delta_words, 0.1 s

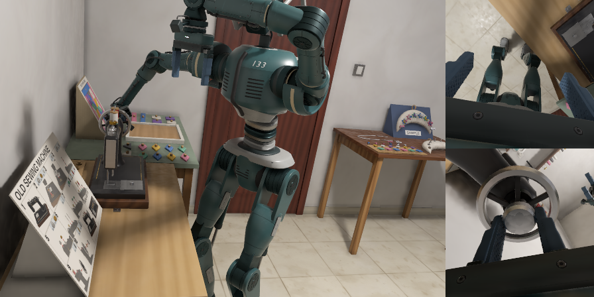R -389 449 1531, 23 -1 -97, 84 -50 20, 38. L -73 155 1055, 0 100 0, -74 0 67, 110. Base. Camera 641, 4 32 95, 99 -13 0

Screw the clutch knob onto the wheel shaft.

R left 6 up 6 near 6 tipaway 0 close 11 L right 0 B500500500
